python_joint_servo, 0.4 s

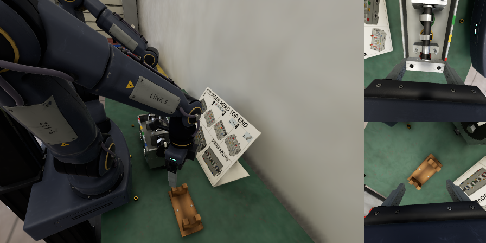R joints -62 -4 -67 131 -31 53 63, 291 -280 206, 0 0 -100, 76 65 0, 93. L joints -56 20 -37 120 -9 51 107, 345 112 222, 0 1 -100, -99 17 0, 79. Torso joints 578. Base. Camera 122 -570 629, 41 71 -58, 88 -46 5
right.servo_j([-1.074, -0.078, -1.170, 2.285, -0.535, 0.921, 1.106])
right.gripper.move(0.093)
left.servo_j([-0.983, 0.354, -0.647, 2.088, -0.159, 0.895, 1.863])
left.gripper.move(0.079)
torso.move(0.578)
base.move(0.000, 0.000, 0.000)

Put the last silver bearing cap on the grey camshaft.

right.servo_j([-1.073, -0.080, -1.169, 2.286, -0.536, 0.921, 1.107])
left.servo_j([-0.988, 0.364, -0.648, 2.104, -0.148, 0.873, 1.897])
left.gripper.move(0.066)
